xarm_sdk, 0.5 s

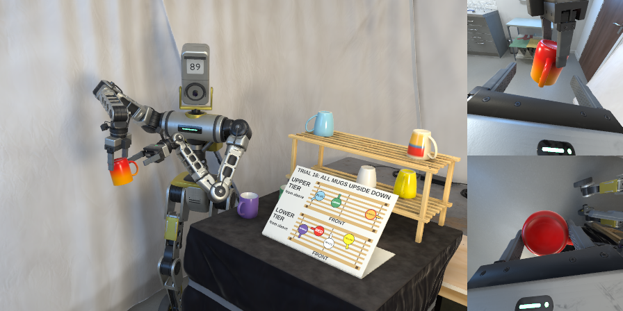R 476 -152 213, -4 -10 -99, -100 9 4, 76. L 406 -101 211, 88 -40 -24, -44 -88 -16, 104. Base. Camera 1987 797 784, -91 -28 -29, -31 95 3
right.set_servo_cartesian([476.1, -152.4, 213.1, 177.9, -5.8, -95.0])
right.set_gripper_position(588)
left.set_servo_cartesian([406.3, -100.6, 211.2, -146.3, -73.2, -59.2])
left.set_gripper_position(802)
base.move(0.0, 0.0, 0.0)

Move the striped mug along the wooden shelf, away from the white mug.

right.set_servo_cartesian([475.9, -152.1, 214.2, 177.9, -5.8, -94.9])
right.set_gripper_position(509)
left.set_servo_cartesian([407.8, -113.7, 201.9, -138.9, -70.5, -65.8])
